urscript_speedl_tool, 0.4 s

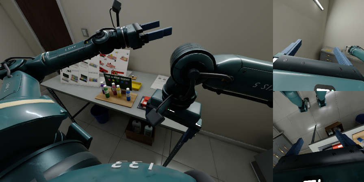R 93 272 156, 0 100 0, -84 0 54, 110. L 86 25 387, 97 -21 11, 13 11 -99, 110. Base. Head 32 39. Camera 1378, 0 62 78, 100 0 0

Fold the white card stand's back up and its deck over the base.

speedl(in_tool([0.000, 0.000, 0.000, 0.00, 0.00, 0.00]), a=5) # right
rq_move(0) # right
speedl(in_tool([-0.155, 0.171, 0.005, -1.16, -0.60, 1.71]), a=5) # left
rq_move(0) # left
set_base([0.000, 0.000, 0.000])
set_head([0.00, 0.00])
